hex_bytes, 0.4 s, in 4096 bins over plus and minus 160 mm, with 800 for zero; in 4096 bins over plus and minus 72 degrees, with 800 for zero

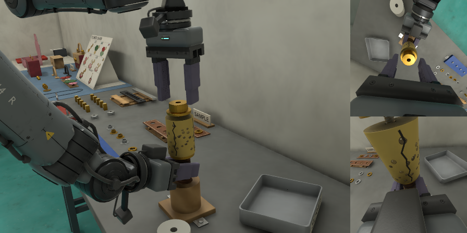R -3 317 600, 65 34 68, 72 0 -69, 34. L -7 163 595, -1 100 0, -82 -1 57, 54. Base. Camera 417, -2 33 95, 100 7 0

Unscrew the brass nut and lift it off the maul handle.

800800800800800800C3E80B8078977FF800807BD7800800800
